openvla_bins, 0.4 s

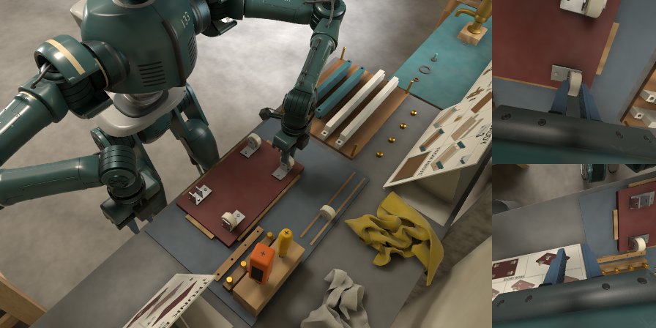R -230 128 845, -3 59 80, 65 -60 47, 28. L 120 -22 1100, -3 59 81, 66 -60 46, 19. Base. Camera 963, 2 -59 -81

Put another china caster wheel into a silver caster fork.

128 128 128 128 128 128 65 128 131 132 128 128 128 34 128 128 128
